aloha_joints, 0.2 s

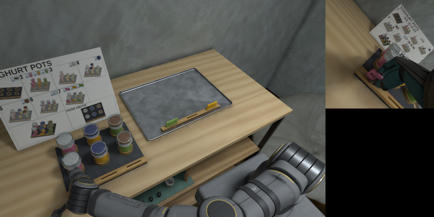R joints -101 83 -72 62 40 48 57, 371 507 46, 9 1 -100, 100 3 9, 7, tips 12 29 104, 18 49 105, 3 49 105. Torso joints 540. Base. Camera 6 435 738, 58 -36 -73, -48 -88 5
[-1.763, 1.450, -1.254, 1.091, 0.705, 0.835, 0.988, 0.09, 0.012, 0.029, 0.104, 0.018, 0.049, 0.105, 0.003, 0.049, 0.105, 0.540, 0.000, 0.000, 0.000]

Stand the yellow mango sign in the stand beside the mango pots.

[-1.784, 1.388, -1.267, 1.137, 0.688, 0.849, 0.947, 0.20, 0.012, 0.025, 0.104, 0.018, 0.054, 0.105, 0.003, 0.053, 0.105, 0.541, 0.000, 0.000, 0.000]
